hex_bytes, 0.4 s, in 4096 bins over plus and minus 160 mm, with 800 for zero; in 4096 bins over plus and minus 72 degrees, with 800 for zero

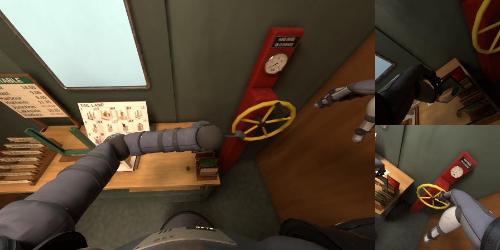R 387 237 221, 0 100 0, -5 0 100, 96, tips 15 -12 123, 21 106 124, 4 106 125, -13 107 122, -28 104 102. L 74 475 324, 0 100 9, 3 9 -100, 0, tips 16 -40 123, 23 -56 124, 6 -53 124, -10 -42 56, -22 -42 51. Base. Camera 769, 0 76 65, 100 0 0

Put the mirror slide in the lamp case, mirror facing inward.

80080080080080080000080080080080080080080080080080080080080080080040570761B800800800FFF800800800800800800800800800800800800800800800800800800
